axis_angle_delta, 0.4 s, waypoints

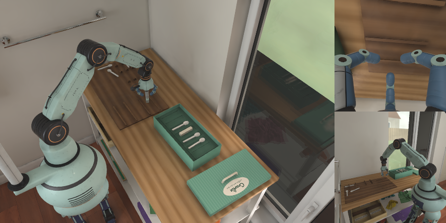R 144 -557 90, -1 1 -100, 91 -42 -1, 44, tips 0 -30 133, 26 15 132, -26 15 133. Base. Camera -956 -32 1274, 58 -35 -73, -52 -85 0

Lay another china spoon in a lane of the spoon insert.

position: 8.0 1.8 -1.5; rotation: 0.00 -0.01 1.00 42.2; gripper: 4.4; thumb: 0.0 0.0 0.0; index: 0.0 0.0 0.0; middle: 0.0 0.0 0.0
